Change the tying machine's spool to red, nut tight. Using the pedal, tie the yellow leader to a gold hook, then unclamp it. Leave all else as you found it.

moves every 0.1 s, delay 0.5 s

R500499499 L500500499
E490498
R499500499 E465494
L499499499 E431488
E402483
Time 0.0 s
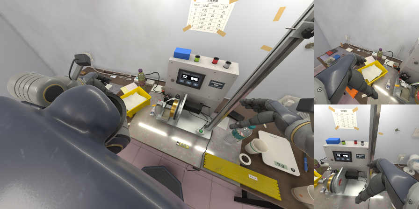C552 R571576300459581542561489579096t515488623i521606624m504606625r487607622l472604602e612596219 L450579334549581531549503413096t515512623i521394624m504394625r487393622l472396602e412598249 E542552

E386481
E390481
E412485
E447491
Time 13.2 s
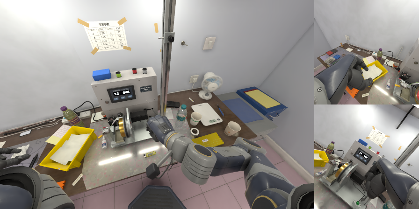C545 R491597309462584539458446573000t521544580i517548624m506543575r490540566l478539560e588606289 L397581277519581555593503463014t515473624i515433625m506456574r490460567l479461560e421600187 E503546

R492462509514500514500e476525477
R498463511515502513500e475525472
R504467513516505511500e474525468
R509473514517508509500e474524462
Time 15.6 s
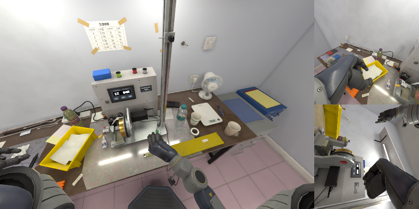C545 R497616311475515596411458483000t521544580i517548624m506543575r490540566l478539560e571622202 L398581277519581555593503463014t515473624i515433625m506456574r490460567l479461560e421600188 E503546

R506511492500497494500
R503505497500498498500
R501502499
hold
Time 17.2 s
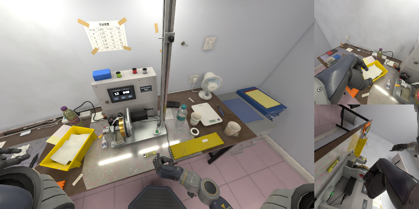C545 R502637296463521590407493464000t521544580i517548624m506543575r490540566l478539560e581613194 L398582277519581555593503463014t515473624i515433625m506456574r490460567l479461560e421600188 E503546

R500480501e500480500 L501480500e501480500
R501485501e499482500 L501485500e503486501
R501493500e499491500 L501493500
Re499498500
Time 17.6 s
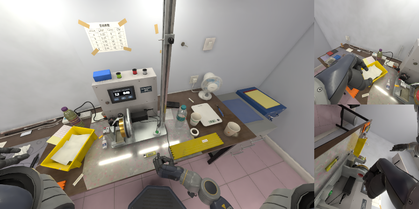C545 R503637296463521591407493464000t521544580i517548624m506543575r490540566l478539560e581614194 L398581277519581555593504463014t515473624i515433625m506456574r490460567l479461560e421600187 E503546

hold
hold
R500500500 B502499504
B506497517
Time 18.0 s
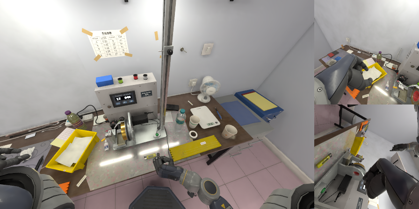C545 R503637297463521591407493464000t521544580i517548624m506543575r490540566l478539560e581614194 L398582277519581555593503463013t515473624i515433625m506456574r490460567l479461560e421600188 E503546

B513494534
B519491549
B522490559
B524489563
L500500501 B523489561
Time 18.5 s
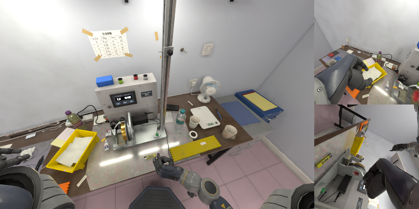C545 R503637297463521591407493464000t521544580i517548624m506543575r490540566l478539560e581613194 L398582277519581555593503463014t515473624i515433625m506456574r490460567l479461560e422600188 E503546

B520491554
B515493541
B509496524
hold
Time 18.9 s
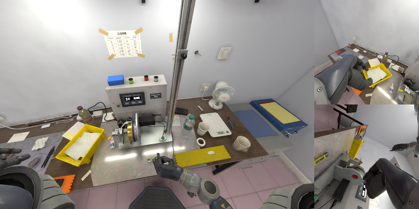C545 R503637297463521591407493464000t521544580i517548624m506543575r490540566l478539560e581613195 L398581277519581555593503463014t515473624i515433625m506456574r490460567l479461560e421600188 E503546

hold
hold
hold
hold
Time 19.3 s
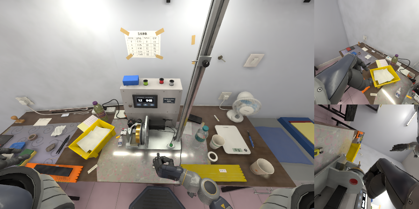C545 R502638296463521590407493464000t521544580i517548624m506543575r490540566l478539560e580613194 L397581277519582555593503463013t515473624i515433625m506456574r490460567l479461560e421600187 E503546

hold
hold
hold
hold
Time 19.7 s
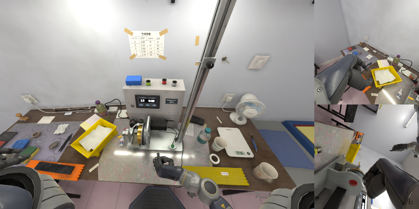C545 R503637297463521591407493464000t521544580i517548624m506543575r490540566l478539560e581613194 L398582277519581555593503463013t515473624i515433625m506456574r490460567l479461560e422600188 E503546

L501500501500501500500
L503501504500504502500
L506502508499509504500e499499499
L509502513499515506500e498496498
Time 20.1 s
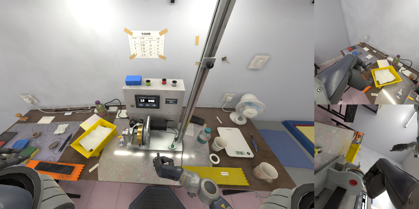C545 R502638296463521590407493464000t521544580i517548624m506543575r490540566l478539560e581613194 L398582277519581555593503463013t515473624i515433625m506456574r490460567l479461560e421600188 E503546

L512503517500519508500e498496499
L515504520501523510500e498497499
L517504521502526512500e497497499
L519504522504527513500e496497500
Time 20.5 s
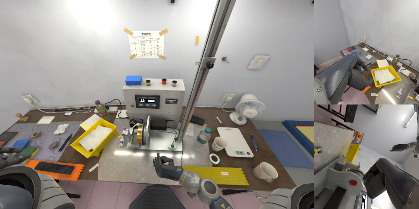C545 R503637297463521591407493464000t521544580i517548624m506543575r490540566l478539560e581613194 L398582278519582554592505461013t515473624i515433625m506456574r490460567l479461560e421601188 E503546

L520504523506527514500e496497500
L520503523508527515500e496496499
L519503523510525515500e496497499
L517503521512522515500r500500499e497497499
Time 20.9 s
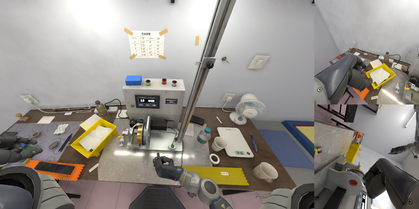C545 R503637297463521591407493464000t521544580i517548624m506543575r490540566l478539560e581613194 L403583285524585548576514437013t515473624i515433625m506456574r490460567l479461560e420599188 E503546

L515502520513519514500e497496499
L514502518513515513500e498496500
L511502516512512512500e497497500
L509502513510509511500e497497500
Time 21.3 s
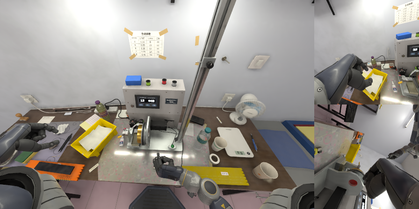C545 R503637296463521591407493464000t521544580i517548624m506543575r490540566l478539560e581613194 L411585295524587544539533414013t515473624i515433625m506456574r490460567l479461560e417596187 E503546

L506502511509507509500e497498500
L505502508507505507500e498499500
L503502505505503505500e499499500
L502501503e499499500
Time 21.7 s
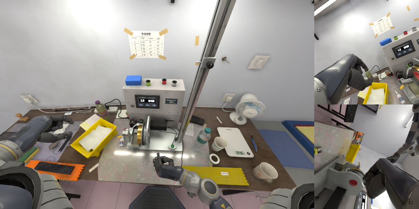C545 R503638296463521591407493464000t521544580i517548624m506543575r490540566l478539560e581613194 L418587304520583552504553415014t515473624i515433625m506456574r490460566l479461559e415594187 E503546

L500500501501500501500
hold
hold
hold
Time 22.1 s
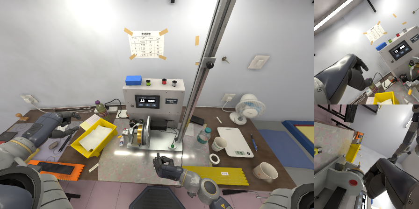C545 R503637296463521590407493464000t521544580i517548624m506543575r490540566l478539560e581613194 L420587310514577562485563424014t515473624i515433625m506456574r490460566l479461559e414593187 E503546

Le501505502
Le504516507
Le507523512
Le508525514
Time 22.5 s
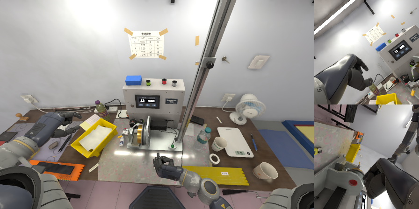C545 R503637296463521590407493464000t521544580i517548624m506543575r490540566l478539560e581613194 L420588310513577563484564425014t515473624i515433625m506456574r490460566l479461559e414593187 E503546

L501500500e507525515
L506505502502501500500e516531518
L517515507505503498500e532537518
L526523511508505497500e548537517
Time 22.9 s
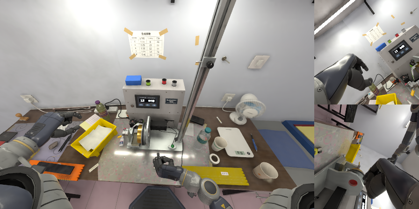C545 R503637297463521591407493464000t521544580i517548624m506543575r490540566l478539560e581613194 L420587310513577563484564425014t515473624i515433625m506456574r490460566l479461559e414596189 E503546

L531526513509506497500e554531516
L532525514510506497500e545515506
L533527514511506497500e529501495
L535531514511507497500e517497493
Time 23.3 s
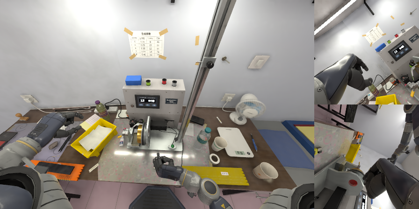C545 R503637297463521591407493464000t521544580i517548624m506543575r490540566l478539560e581613194 L422589311515575565484566427014t515473624i515433625m506456574r490460566l479461559e420608196 E503546

L532526513508510502500
L527518511505512508500
L521511509503513512500
L516505506501512514500
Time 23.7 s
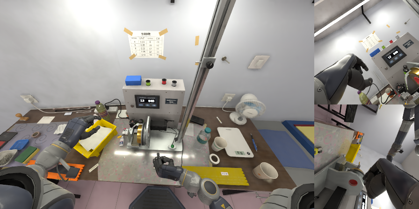C545 R502638296463521591407493464000t521544580i517548624m506543575r490540566l478539560e581613194 L435600318524563574481577439014t515473624i515433625m506456574r490460566l479461559e440621201 E503546

L513502504499511515500
L512501504499511515500
L512501504499511515500
L512502504499511515500
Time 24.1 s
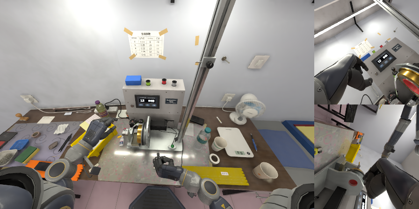C545 R502637296463521591407493464000t521544580i517548624m506543575r490540566l478539560e581613194 L449610324532557576468582452014t515473624i515433625m506456574r490460566l479461559e444622203 E503546

L512502504499511515500
L512501504499511514500
L512501504499511514500
L513502504500512515500
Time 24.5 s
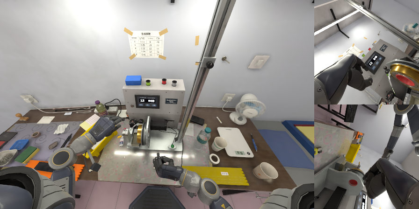C545 R502637296463521590407493464000t521544580i517548624m506543575r490540566l478539560e581613194 L455612326531564570443571460014t515473624i515433625m506456574r490460566l479461559e440628213 E503546

L513502504500512515500
L512501503499511515500
L512500503499511515500
L512500503499511515500e510493530
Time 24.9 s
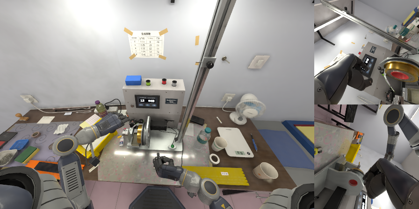C545 R502637296463521591407493464000t521544580i517548624m506543575r490540566l478539560e581613194 L460613328527572564422556470014t515473624i515433625m506456574r490460566l479461559e445634231 E503546

L512501503499511515500e500495522
L512502503499511515500e498495519
L512501503500511515500e498495518
L513501503500511515500e488497516
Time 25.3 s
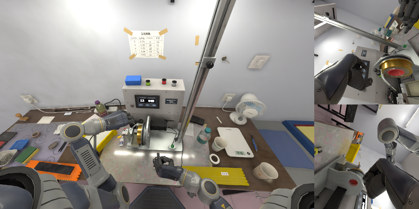C545 R502637296463521591407493464000t521544580i517548624m506543575r490540566l478539560e581613194 L465614330520577560408536485014t515473624i515433625m506456574r490460566l479461559e461634253 E503546

L513501503500511514500e477499515
L512502503500511514500e473498515
L508502501499508510500e480497510
Le492498504
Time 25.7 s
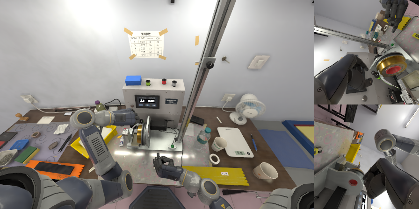C545 R502638296463521590407493464000t521544580i517548624m506543575r490540566l478539560e581613194 L470615331512582556401513501014t515473624i515433625m506456574r490460566l479461559e463631264 E503546

hold
hold
hold
Le493501499
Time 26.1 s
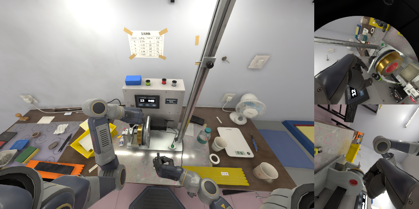C545 R502637296463521590407493464000t521544580i517548624m506543575r490540566l478539560e581613194 L475616333502584554402491517014t515473624i515433625m506456574r490460566l479461559e455630271 E503546

Le484501499
Le479501499
Le478500499
L500499499e478499500
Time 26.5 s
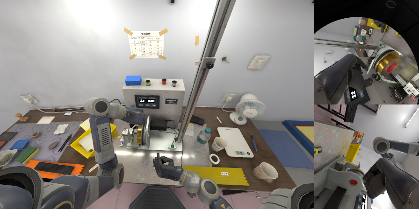C545 R502638296463521590407493464000t521544580i517548624m506543575r490540566l478539560e581613194 L475616333502584554402491518014t515473624i515433625m506456574r490460566l479461559e453630272 E503546

Le478498500
Le478497499
Le477496499
Le475495500
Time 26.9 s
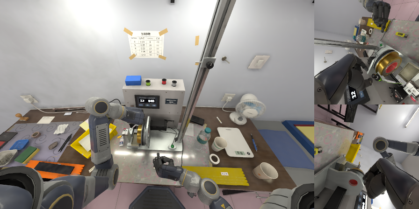C545 R502638296463521590407493464000t521544580i517548624m506543575r490540566l478539560e581613194 L475616333502584554402490518014t515473624i515433625m506456574r490460566l479461559e447630272 E503546

Le474494500
Le473492500
Le472490500
Le471488500
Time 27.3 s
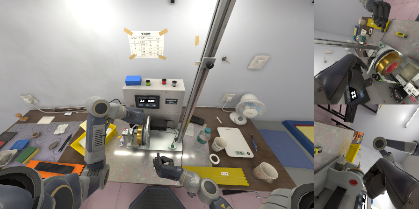C545 R502638296463521590407493464000t521544580i517548624m506543575r490540566l478539560e581613194 L475616333502584554402491518014t515473624i515433625m506456574r490460566l479461559e437629271 E503546

Le469485500
Le468482501
Le467479501
Le467476501
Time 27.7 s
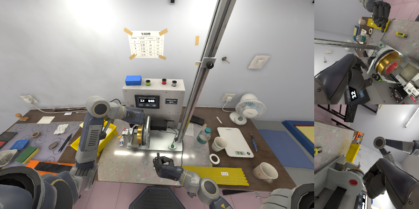C545 R502638296463521590407493464000t521544580i517548624m506543575r490540566l478539560e581613194 L475616333502584554402491518014t515473624i515433625m506456574r490460566l479461559e426626271 E503546

Le467472502
Le468469502
Le476474501
hold
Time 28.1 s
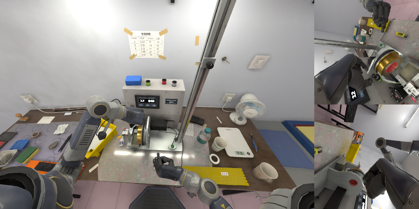C545 R502638296463521590407493464000t521544580i517548624m506543575r490540566l478539560e581613194 L475616333502584554402490518014t515473624i515433625m506456574r490460566l479461559e412619272 E503546

hold
R489498505498500500500 L501509503
R476495511496500500500 L501517508
R467492515494500500500e495526532 L501516508
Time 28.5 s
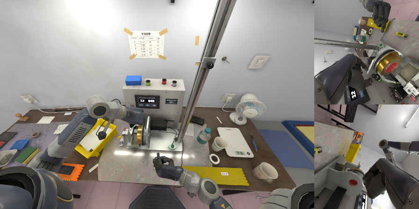C545 R502638296463521590407493464000t521544580i517548624m506543575r490540566l478539560e581613194 L475616333502584554402490518014t515473624i515433625m506456574r490460566l479461559e398607273 E503546

R463491517493500501500 L501511506501501500500
R463491518493500501500 L500508505
R465492516493500500500 L500507503
R473494513494501500500 L501504501
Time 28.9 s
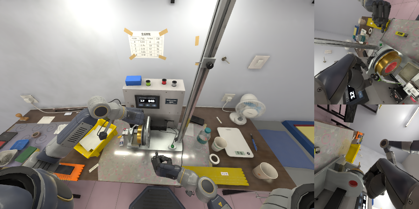C545 R499637298463523590407492464000t521544580i517548624m506543575r490540566l478539560e581614196 L475619335502584554402491518014t515473624i515433625m506456574r490460566l479461559e396605273 E503546

R482496509496501500500
R491497504
hold
hold
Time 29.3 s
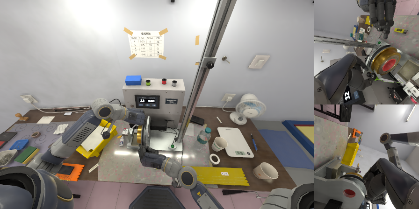C545 R483634306463532587407488465000t521544580i517548624m506543575r490540566l478539560e574626210 L476624338502584554402491519014t515473624i515433625m506456574r490460566l479461559e398607271 E503546

hold
hold
R500500498
R499500497
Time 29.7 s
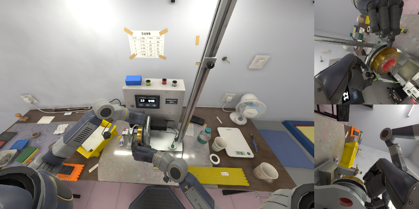C545 R476632309464536586407487467000t521544580i517548624m506543575r490540566l478539560e567631218 L476624338503584554402491519014t515473624i515433625m506456574r490460566l479461559e398607271 E503546

hold
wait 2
Lt500496500i500505500
hold
R501499499 Li500505500
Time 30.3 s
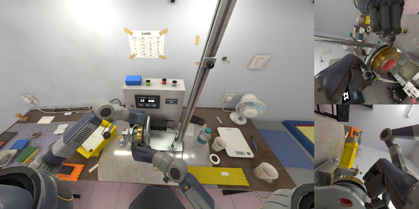C545 R476633309464536586407487466000t521544580i517548624m506543575r490540566l478539560e567631218 L476624338502584554402491519014t515473624i515433625m506456574r490460566l479461559e398607271 E503546

Lt500497500i501505500
Lt500497500i501505500
Lt500497500i501505500
Li500504498
Lt501492498i501509497m500500498r500500498l500499498
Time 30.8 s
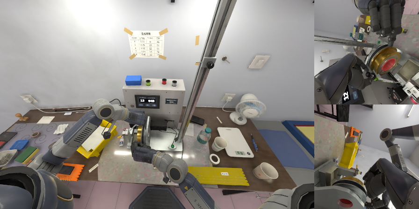C545 R475633309464536586407487466000t521544580i517548624m506543575r490540566l478539560e567631218 L476624338502584554402491519008t515470624i515437625m506457574r490460566l479461559e398607271 E503546

Lt501487496i502513495m500500497r500500497l500500497
Lt501487495m500500497r500500497l501500497
Lt501486495i502514495m500500497r500500497l501499497
Lt501486496m500500497r500500497l501499497
Lm500500497r500500497
Lm500500497r500499497l500500498
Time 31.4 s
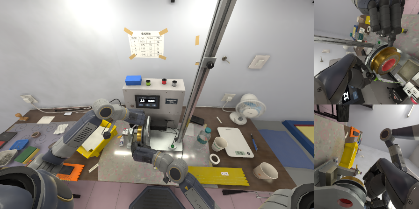C545 R476632309464536586407487466000t521544580i517548624m506543575r490540566l478539560e567631218 L476624338502584554402491519005t515469624i516441625m506456574r490460565l479461559e398607271 E503546

hold
L500499496504500500500m500500497r500499497l500499498e498501493
L500498491510500499500e498507480
L500497487514500499500m500500497r500499498
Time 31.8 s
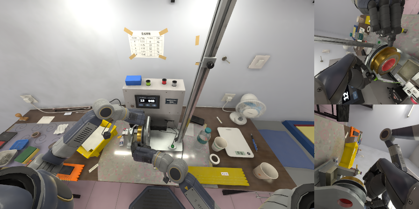C545 R476632309464536586407487466000t521544580i517548624m506543575r490540566l478539560e567631218 L476624338503584554402491519004t515468624i516441625m507456570r490460561l479460555e398607271 E503546

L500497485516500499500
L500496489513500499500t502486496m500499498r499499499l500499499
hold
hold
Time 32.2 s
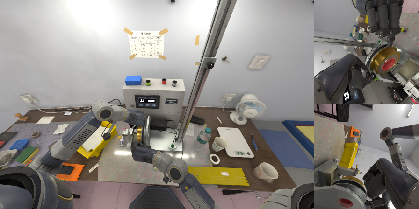C545 R476633309464536586407487466000t521544580i517548624m506543575r490540566l478539560e567631217 L476624337503582558402490519004t515468624i516441625m507456566r490459558l479460552e398608270 E503546

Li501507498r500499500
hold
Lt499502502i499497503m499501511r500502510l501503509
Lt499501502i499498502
